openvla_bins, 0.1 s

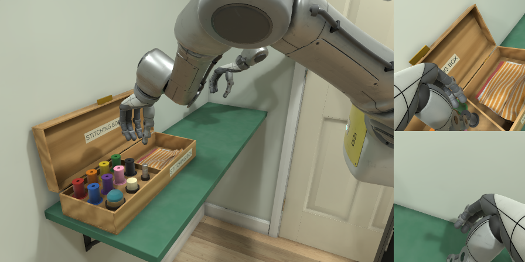R 94 -167 1245, -22 90 36, -75 -40 53, 47, tips 13 19 134, 25 82 136, 7 82 136, -12 83 132. L -155 15 803, -3 92 40, 68 31 -66, 22, tips 15 -31 134, 25 -69 135, 6 -70 136, -11 -70 131. Base. Camera 498, 3 -92 -39

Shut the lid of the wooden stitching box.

128 128 128 128 128 128 115 128 128 128 128 128 128 128 128 128 128 128 128 126 122 129 132 116 128 55 128 128 128 128 128 128 128 128 128 128 128 128 128 128 128
